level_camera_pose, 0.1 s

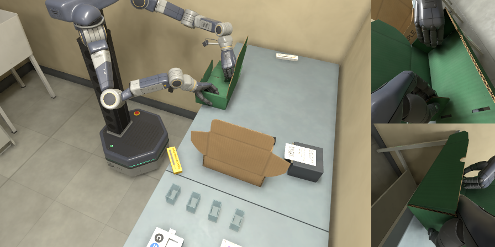R 123 880 923, 57 72 -41, 52 8 85, 7, tips 12 41 121, 21 63 124, 4 64 124, -12 64 121, -27 66 109. L 226 857 1105, 28 96 2, 7 -4 100, 0, tips 15 -43 123, 21 -55 126, 3 -53 124, -12 -50 121, -27 -50 109. Base. Camera 1783, 0 74 67, 100 0 0
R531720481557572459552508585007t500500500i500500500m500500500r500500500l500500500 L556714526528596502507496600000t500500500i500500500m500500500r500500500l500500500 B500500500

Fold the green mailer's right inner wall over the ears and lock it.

R530721481555571456555509583000t507526486i498484494m500492497r500495499 L556714528534594499512497599000t503465479i499522489m502510495r501505497
